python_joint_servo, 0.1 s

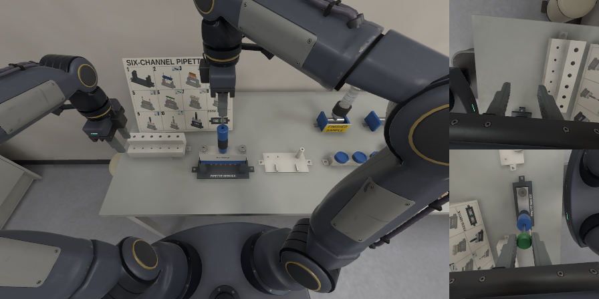R joints -41 20 2 75 -15 99 -43, 378 -35 1104, 0 0 -100, -100 9 0, 22. L joints 32 8 40 100 -25 79 -81, 396 265 977, 0 0 -100, 100 -9 0, 42. Torso joints 405. Base. Head -6 55. Camera 43 -6 1408, 56 -6 -82, -10 -100 0
right.servo_j([-0.708, 0.343, 0.029, 1.310, -0.269, 1.724, -0.752])
right.gripper.move(0.022)
left.servo_j([0.567, 0.134, 0.707, 1.741, -0.439, 1.370, -1.420])
left.gripper.move(0.042)
torso.move(0.405)
base.move(0.000, 0.000, 0.000)
head.move(-0.098, 0.966)

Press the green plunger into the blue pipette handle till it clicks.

right.servo_j([-0.707, 0.343, 0.029, 1.321, -0.269, 1.713, -0.749])
right.gripper.move(0.000)
left.gripper.move(0.043)
head.move(-0.097, 0.966)
